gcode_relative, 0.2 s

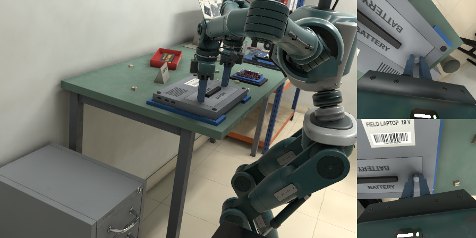R 294 56 53, 1 1 -100, -1 -100 -1, 14. L 332 260 54, -1 -1 -100, -29 96 0, 14. Base. Camera 115 1403 461, 22 -89 -39, -95 -29 12

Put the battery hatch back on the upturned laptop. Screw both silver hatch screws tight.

T1 G91 G1 X-0.1 Y0.1 Z-0.1 A0.2 B-0.1 C-24.4 S4.6
T2 G91 G1 X-0.1 Y-0.1 Z0.0 A0.2 B-0.5 C-24.7 S4.7
